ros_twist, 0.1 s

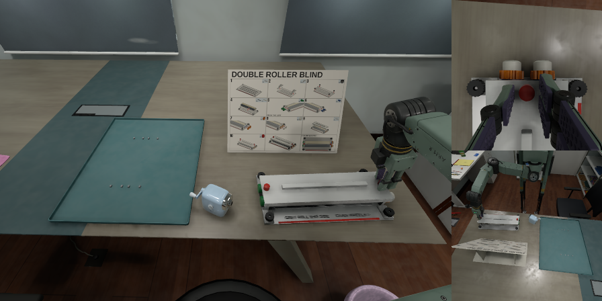R 651 -456 830, 2 -27 -96, -100 -7 0, 28. Base. Head 2 45. Camera 238 2 1346, 71 2 -70, 3 -100 0

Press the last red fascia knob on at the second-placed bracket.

twist: {linear: {x: -0.020, y: 0.017, z: 0.124}, angular: {x: 0.00, y: 0.00, z: 0.00}}
gripper: {position: 0.068}
cmd_vel: {linear: {x: 0.000, y: 0.000}, angular: {z: 0.00}}
head: {pan: 0.00, tilt: 0.00}
